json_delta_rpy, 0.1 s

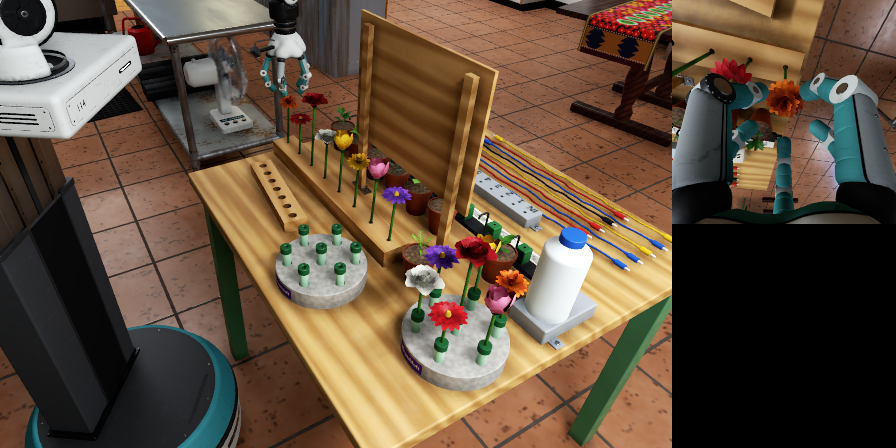R 430 506 1020, 0 0 -100, 12 99 0, 61, tips 0 -39 147, 37 -12 147, 23 31 147, -22 31 147, -37 -12 147. Base. Camera 669 -820 1578, -6 79 -61, 100 8 1

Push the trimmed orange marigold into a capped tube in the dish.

{"arm": {"position": {"x": -0.1, "y": 0.5, "z": -5.4}}}
